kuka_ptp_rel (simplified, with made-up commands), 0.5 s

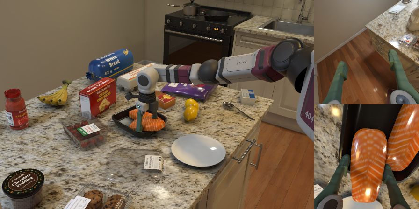R joints 33 54 29 -134 81 15, 431 -540 38, -1 0 -100, -79 -61 1, 79. L joints 52 127 144 -80 80 75, 304 301 456, 77 29 -57, 32 -95 -4, 100. Torso joints 889. Camera 606 526 709, -17 -87 -47, -98 19 2

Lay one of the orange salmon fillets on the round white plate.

R: PTP_REL {A1 -0.86, A2 0.06, A3 1.60, A4 0.45, A5 0.14, A6 0.91}
R: GRIP(41.4)
L: PTP_REL {A1 0.53, A2 -1.20, A3 0.01, A4 -0.30, A5 1.27, A6 0.06}
